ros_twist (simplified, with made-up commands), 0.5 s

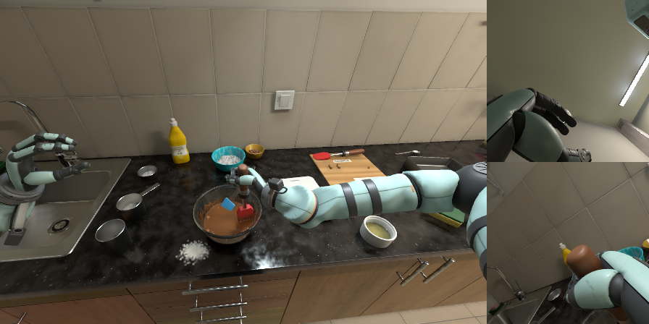R 482 5 234, 9 98 -16, 100 -9 4, 0, tips 11 55 90, 18 37 62, 4 32 58. L 407 254 374, 21 -98 5, 15 -2 -99, 30, tips 13 -18 104, 18 -61 106, 3 -60 105. Base. Head -6 33. Camera 107 -7 564, 80 -8 -59, -10 -100 1

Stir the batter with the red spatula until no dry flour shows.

right_twist: {linear: {x: 0.000, y: 0.000, z: 0.000}, angular: {x: 0.00, y: 0.00, z: 0.00}}
right_gripper: {position: 0.000}
right_thumb: {thumb_x: 0.000, thumb_y: 0.000, thumb_z: 0.000}
right_index: {index_x: 0.000, index_y: 0.000, index_z: 0.000}
right_middle: {middle_x: 0.000, middle_y: 0.000, middle_z: 0.000}
left_twist: {linear: {x: 0.000, y: 0.000, z: 0.000}, angular: {x: 0.00, y: 0.00, z: 0.00}}
left_gripper: {position: 0.030}
left_thumb: {thumb_x: 0.000, thumb_y: 0.000, thumb_z: 0.000}
left_index: {index_x: 0.000, index_y: 0.000, index_z: 0.000}
left_middle: {middle_x: 0.000, middle_y: 0.000, middle_z: 0.000}
cmd_vel: {linear: {x: 0.000, y: 0.000}, angular: {z: 0.000}}
head: {pan: 0.00, tilt: 0.00}
